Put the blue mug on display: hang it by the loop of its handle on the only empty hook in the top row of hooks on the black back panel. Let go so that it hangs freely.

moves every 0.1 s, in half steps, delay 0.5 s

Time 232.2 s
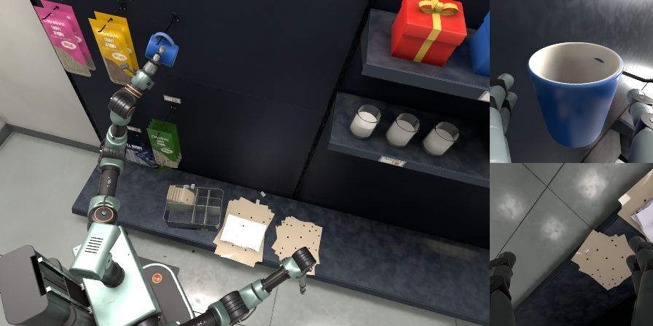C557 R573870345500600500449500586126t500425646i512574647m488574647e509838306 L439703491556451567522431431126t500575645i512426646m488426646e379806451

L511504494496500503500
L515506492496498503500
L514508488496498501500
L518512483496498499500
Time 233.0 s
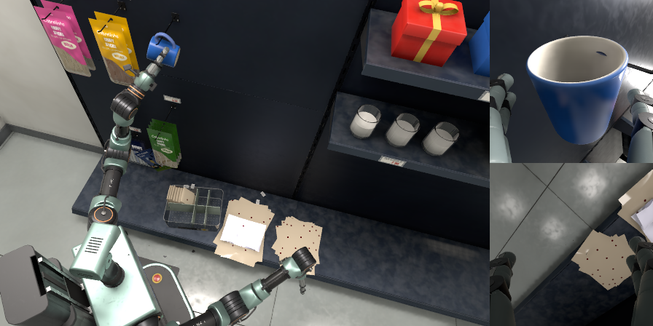C557 R574870345500600500449500586126t500425646i512574647m488574647e509838306 L442705490556454569523429434126t500576645i512426646m488426647e385807452

L515512447496498499500
L511510440496498501500
L511510434494498501500
L508508432
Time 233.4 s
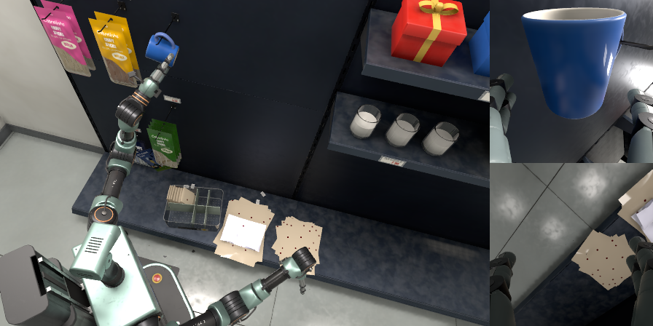C557 R573870345500600500449500586126t500425646i512574647m488574647e509838306 L446709484555456571523427436126t500576645i512426646m488426647e390810451

L506508430494500501500
L502506431494500501500
L502504431496498501500
L501502435496498501500
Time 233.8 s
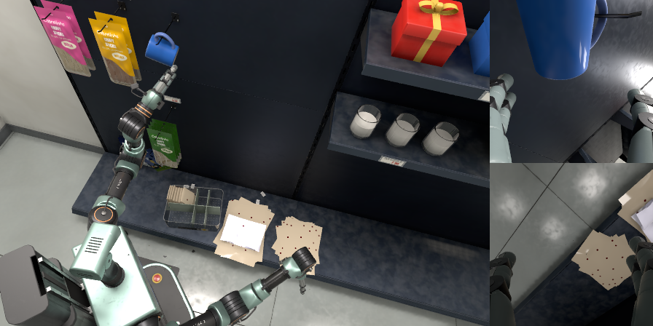C557 R573870345500600500449500586126t500425646i512574647m488574647e509838306 L449712472554458573524424439126t500576645i512426646m488426647e402811450

L500502441496500501500
L496502448496500501500
L496502458
L495500468498500500500
